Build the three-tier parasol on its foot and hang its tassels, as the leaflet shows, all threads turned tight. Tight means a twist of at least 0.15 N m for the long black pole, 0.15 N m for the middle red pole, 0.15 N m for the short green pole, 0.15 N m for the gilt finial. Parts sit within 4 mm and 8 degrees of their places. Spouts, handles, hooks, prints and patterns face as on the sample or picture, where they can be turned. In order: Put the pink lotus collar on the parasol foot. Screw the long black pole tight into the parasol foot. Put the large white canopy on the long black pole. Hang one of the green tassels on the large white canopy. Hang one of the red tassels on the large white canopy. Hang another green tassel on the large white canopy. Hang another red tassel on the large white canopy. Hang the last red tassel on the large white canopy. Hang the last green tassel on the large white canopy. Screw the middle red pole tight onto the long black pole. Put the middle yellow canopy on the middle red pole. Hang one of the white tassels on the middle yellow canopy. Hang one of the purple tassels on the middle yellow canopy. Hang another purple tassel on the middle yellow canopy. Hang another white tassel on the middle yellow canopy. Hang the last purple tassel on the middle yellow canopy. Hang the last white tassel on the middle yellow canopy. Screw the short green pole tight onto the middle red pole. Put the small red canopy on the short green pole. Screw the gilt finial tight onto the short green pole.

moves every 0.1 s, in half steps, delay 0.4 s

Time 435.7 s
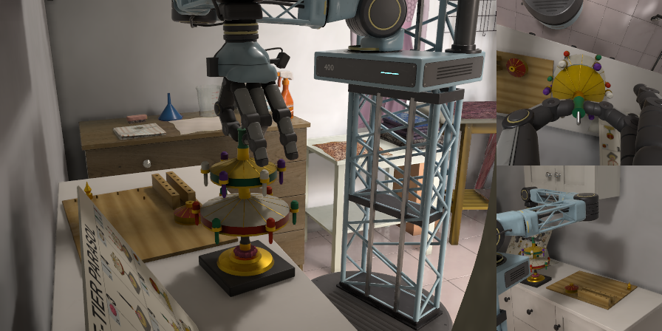C517 R496556463500600501547501412011t500481657i530601673m500515659r470602673e466493574

R499500502501588498500r500497501e500496504
R500500500500588500500e500490504
R502500501500588500500e500490504
R503500499500588500500e500490504
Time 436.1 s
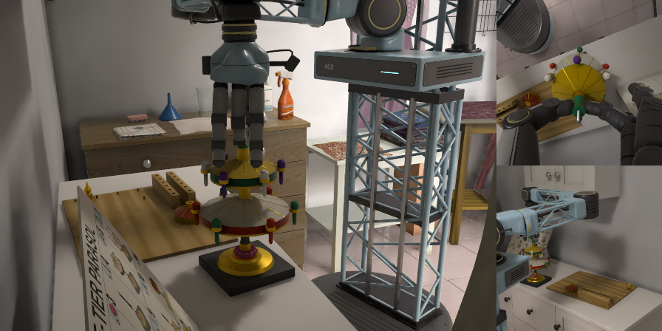C517 R495556463500600500487500401011t500481657i530595676m500515659r470597675e466491574

R503500499500588500500e501488503
R504500497500588500500e502490496
R505500496500588500500
R502500496500590500500e502484501
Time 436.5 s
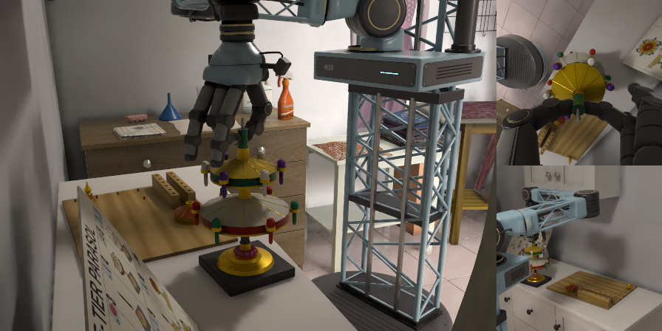C517 R494556463500600500431500427010t500481657i530595676m500514659r470594676e466489575

R499500497500590500500e502486501
R499500497501590498500e502492496
R497500496501588498500
R497500496501582498500e503484499
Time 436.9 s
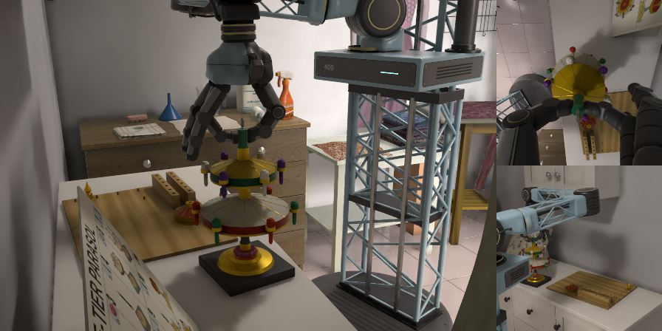C517 R495556464500600500402500481010t500481657i530595676m500514659r470594676e466487576

R496500498500554500500
hold
R495500497500504500500
hold
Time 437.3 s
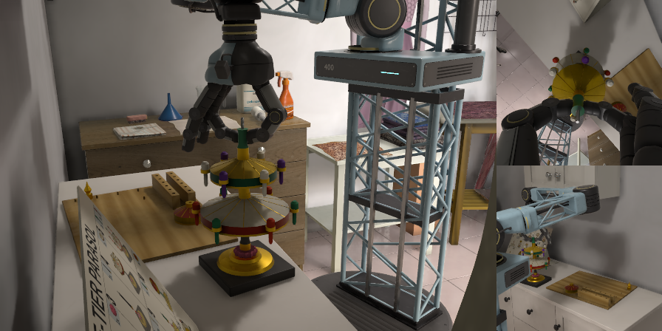C517 R495556464500600500409500542011t500480657i530595676m500514659r470594676e466484576

R500500500
hold
hold
hold
hold
